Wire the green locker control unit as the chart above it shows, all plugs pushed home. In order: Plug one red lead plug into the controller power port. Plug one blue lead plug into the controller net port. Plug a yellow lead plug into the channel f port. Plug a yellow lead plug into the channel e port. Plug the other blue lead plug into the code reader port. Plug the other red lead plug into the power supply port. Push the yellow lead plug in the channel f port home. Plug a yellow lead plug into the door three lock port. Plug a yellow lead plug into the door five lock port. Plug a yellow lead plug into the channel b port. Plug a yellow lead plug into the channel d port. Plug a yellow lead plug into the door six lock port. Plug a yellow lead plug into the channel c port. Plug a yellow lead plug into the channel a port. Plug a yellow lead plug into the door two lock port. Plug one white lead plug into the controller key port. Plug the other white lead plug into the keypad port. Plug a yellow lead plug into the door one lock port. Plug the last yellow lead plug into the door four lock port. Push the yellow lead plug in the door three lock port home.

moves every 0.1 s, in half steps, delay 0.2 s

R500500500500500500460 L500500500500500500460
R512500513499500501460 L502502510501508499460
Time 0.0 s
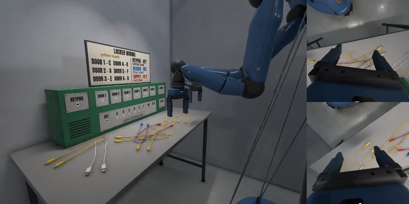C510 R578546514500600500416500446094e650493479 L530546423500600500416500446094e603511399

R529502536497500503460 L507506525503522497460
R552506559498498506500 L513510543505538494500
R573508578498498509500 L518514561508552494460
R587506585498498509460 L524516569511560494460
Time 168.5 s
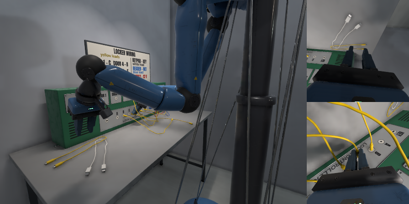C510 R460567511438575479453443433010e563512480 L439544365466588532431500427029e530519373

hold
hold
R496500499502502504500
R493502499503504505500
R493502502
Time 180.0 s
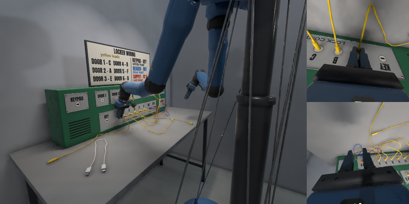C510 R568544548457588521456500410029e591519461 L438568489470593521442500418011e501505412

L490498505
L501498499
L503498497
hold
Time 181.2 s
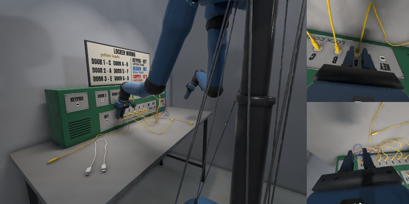C510 R567544549458588521456500410029e591519461 L438567489469592523442500418026e503506410

hold
hold
L508474494500500500503
L513448482500498500500
L501442450500488500500
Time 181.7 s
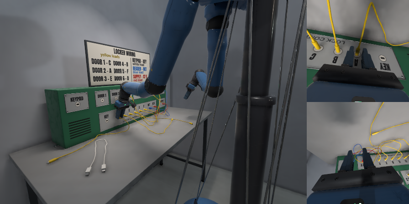C510 R567545549458588521456500410029e591519461 L438565488469592523442500418026e503507410

L479450415500478500500
L461470390499468499500
L451488377499462499500
L451496371499460499500
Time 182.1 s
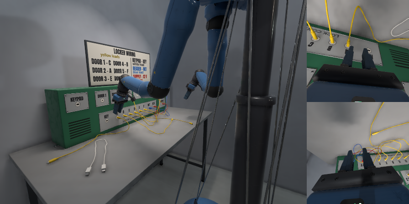C510 R568545549458588521456500410029e591519461 L436555475466592519452501412029e506510403

L453500373499458499500
L448504374497456500500
L441508376497454500500
L432518384499452501500
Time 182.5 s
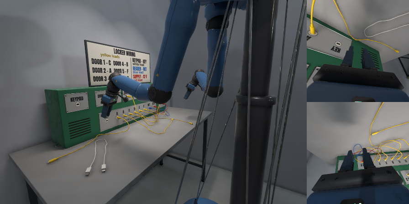C510 R567544549458588521456500410029e591519461 L424554444462593506485500401029e507514391

L423526391499454501500
L416530399500456500500
L412534403499458501500
L415538403499460501500
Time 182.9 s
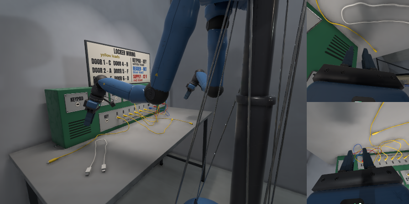C510 R568544549458588521456500410029e591519461 L410558423462592494515500401029e503514388

L419540404499462501500
L432542411499466501500
L447542421499472501500
L468542445499482501500
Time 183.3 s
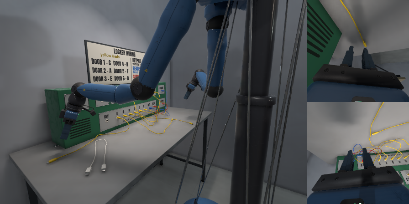C510 R567544549458588521456500410029e591519461 L390568400466592482546500411029e486507386

L486536471499490501500
L495522490
L500508497
hold
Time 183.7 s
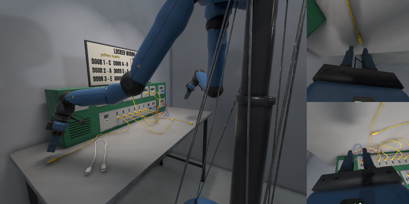C510 R567544549458588521456500410029e591519461 L386576392468592478554499416029e481504385

hold
hold
L497518500
L499534501
L501540501501498501500
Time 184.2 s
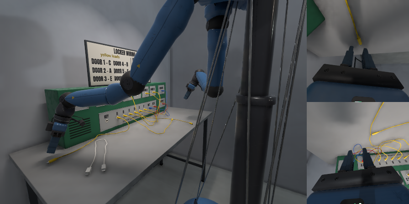C510 R567544549458588521456500410029e591519461 L386577392467592478554499416029e480503386

L503540500
L504532498
L504522501
hold
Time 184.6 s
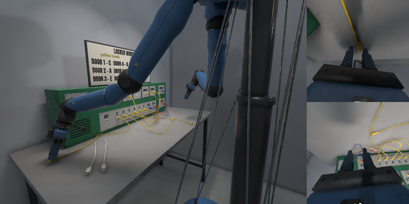C510 R567544549458588521456500410029e591519461 L386586392467592478555500416029e477501386

L501502501501500499500
L500502500501500499471
hold
hold
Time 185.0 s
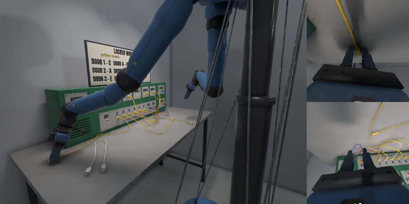C510 R567544549458588521456500410029e591519461 L386587392467592479555500417029e477501386

hold
L500502500
hold
hold
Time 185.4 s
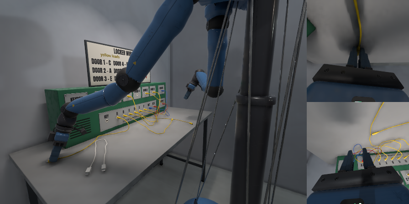C510 R568544549458588521456500410029e591519461 L387587392467592479555500417011e476501386

hold
L497472503
L498438509499500501500
L505408512
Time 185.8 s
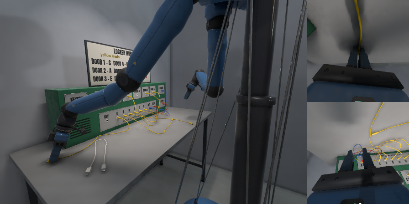C510 R567544549458588521456500410029e591519461 L387587392468592479555500417011e477501386

L516390515
L539394534499508499500
L563410559500518497500
L581432577501526499500
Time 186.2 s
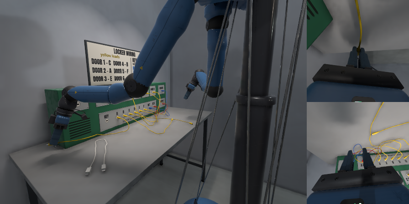C510 R567544549458588521456500410029e591519461 L390563397466592479553500415010e487507386

L592450587500532500500
L599462588499536499500
L603468586500538497500
L606474586501538499500
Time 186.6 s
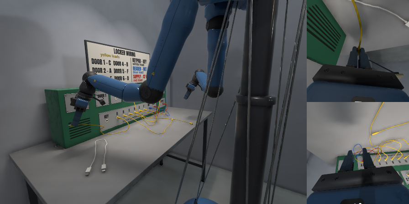C510 R567544549458588521456500410029e591519461 L407552413463592486535500406010e498512387

L607478587500536500500
L609482588500536500500
L609488588501538499500
L609494588500538497500
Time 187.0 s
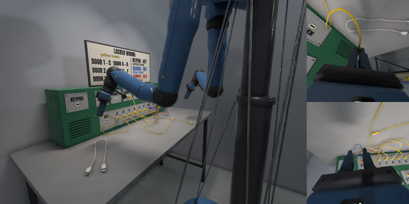C510 R567544549458588521456500410029e591519461 L430546432460592497508500400010e512516386

L607496590499538499500
L597492599501542499500
L580484608501546499500
L525472610500544497500
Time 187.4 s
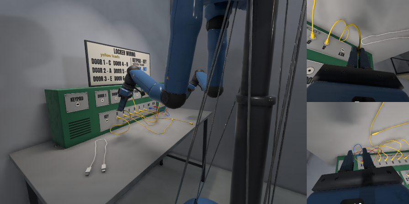C510 R567544549458588521456500410029e591519461 L456544454462592510475500403010e520517386

L465458608500540497500
L429456595500532500500
L421460577501524501500
L432472555501514501500
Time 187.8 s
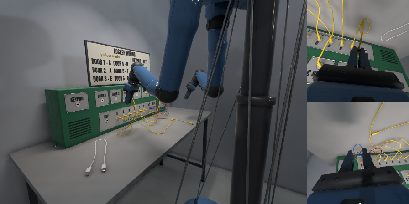C510 R568544549458588521456500410029e591519461 L453537477467592520448500415010e511512402

L450484536501506501500
L471492520
hold
L497498503
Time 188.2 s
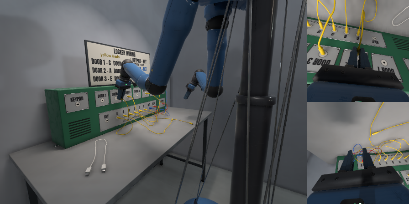C510 R567544549458588521456500410029e591519461 L441533486468592522442500418010e503506411

hold
hold
hold
L497498500499500499500
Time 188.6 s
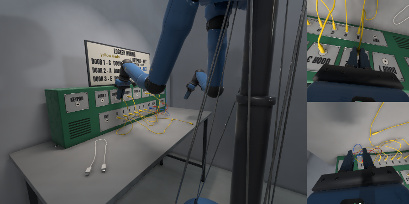C510 R567544549458588521456500410029e591519461 L441533486468592523442500418010e503506411

L496496504497500497500
L493498507
L492498506
L489498506
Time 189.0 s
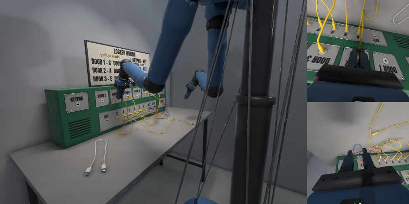C510 R567544549458588521456500410029e591519461 L440533487469593521442500418010e501505413

L488500508
L484500509
L480500514
L475500516501498501500
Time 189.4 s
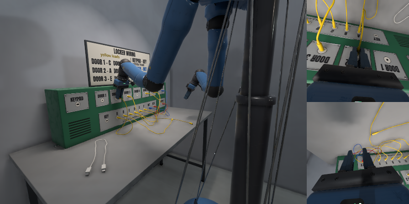C510 R568544549458588521456500410029e591519461 L439533488470593521442499418010e500504414

L474500517
hold
hold
L490498505
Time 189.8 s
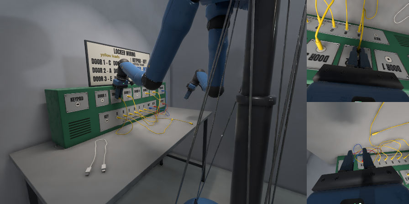C510 R568544548457588521456500410029e591519461 L438533489472594519443500418011e498502416

L499498499
L501498499
L501498499
hold
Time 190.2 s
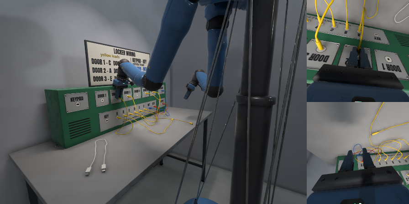C510 R567545549458588521456500410029e591519461 L438533489470593521443500418011e499503415

L500498500501500501500
L501498499501500501515
hold
L501498499500500500500
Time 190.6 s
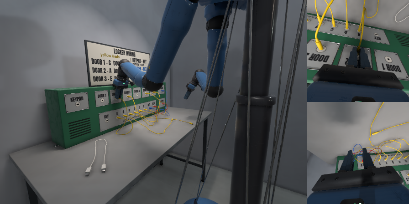C510 R567544549458588521456500410029e591519461 L438533489469593521443500418011e500503415

hold
hold
hold
hold
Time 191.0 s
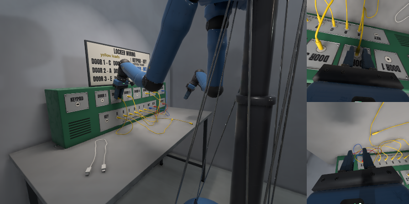C510 R567544549458588521456500410029e591519461 L438532489469593521443500418026e500503414

hold
L508472494500500500506
L514448481500496500500
L501464448500476494500
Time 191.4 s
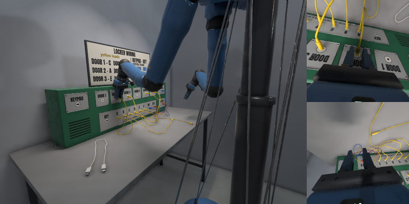C510 R567545549458588521456500410029e591519461 L438532489469593521443500418026e500503414

L482498412499452489500
L466530390499438489500
L462552383499432489500
L466560382498428490500
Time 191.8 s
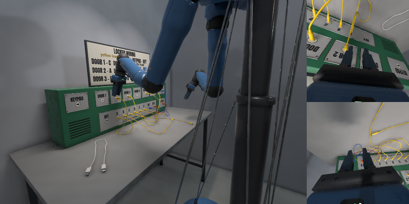C510 R568544549458588521456500410029e591519461 L436528471470595512471503404032e500506409

L472558381497428492500
L483556381497428492500
L491554380497428495500
L497552380497428497500
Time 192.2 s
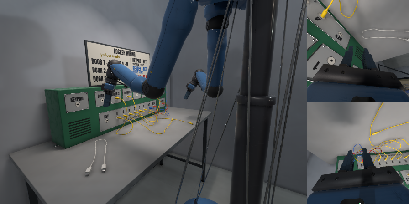C510 R567544549458588521456500410029e591519461 L430540448474597497519502402032e500510400

L504550381494428498500
L513548383494428498500
L519546386494428500500
L527544388492428501500
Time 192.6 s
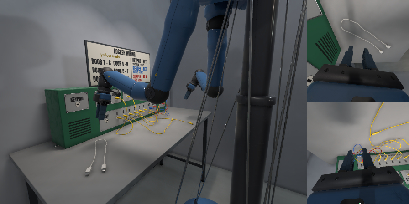C510 R567544549458588521456500410029e591519461 L430553419484597481573498432032e505514388

L533542390490428502500
L540542394489430504500
L548544398489430504500
L548546409489436504500
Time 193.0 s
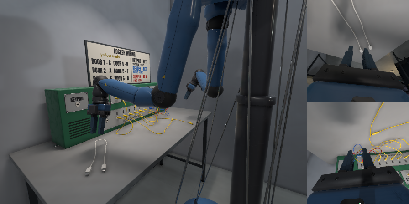C510 R567544549458588521456500410029e591519461 L438563394497595469598497481032e512517381

L545546422488444505500
L534544450490462502500
L520538475494480500500
L509522490
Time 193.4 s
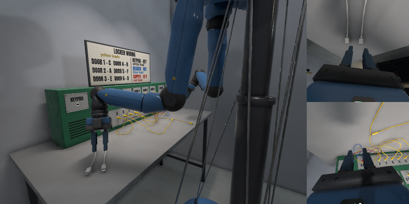C510 R567544549458588521456500410029e591519461 L447572378508593463598499520032e518518377

L503508497499498501500
L500502500
hold
hold
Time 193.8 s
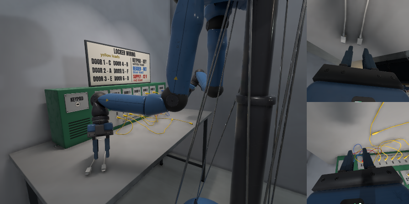C510 R567544549458588521456500410029e591519461 L448576376510592462597500526032e519518376

L499516501500498500500
L498532506500496500500
L499538507500494500500
L501538508500494500500
L502532507500496500500
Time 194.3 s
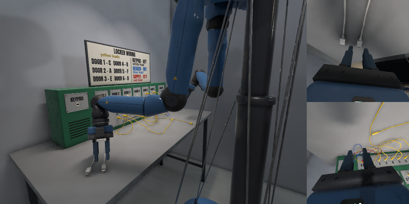C510 R567544549458588521456500410029e591519461 L448581377511592462596500528032e517518377

L502524504501496501500
L501512501
hold
hold
